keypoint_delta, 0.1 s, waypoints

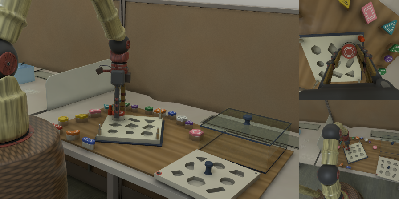R -109 496 1364, 0 100 -1, 8 1 100, 51. Base. Camera 564, 1 31 95, 100 -4 0

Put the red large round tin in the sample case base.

R500507500501501505500501494 B501499500
